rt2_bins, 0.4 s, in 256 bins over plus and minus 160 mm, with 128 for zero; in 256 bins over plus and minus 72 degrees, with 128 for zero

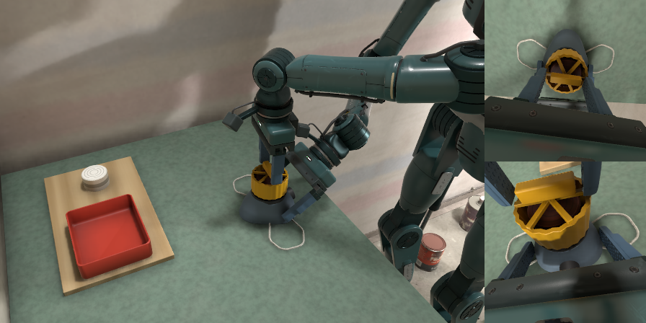R 550 -12 28, 82 8 -56, 10 -99 1, 106. L 565 -10 115, 0 0 -100, -5 -100 0, 60. Base. Camera 841 607 649, -26 -75 -61, -94 33 0

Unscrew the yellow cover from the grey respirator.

0 128 128 128 128 128 128 39 128 128 128 128 128 45 208 128 128 128
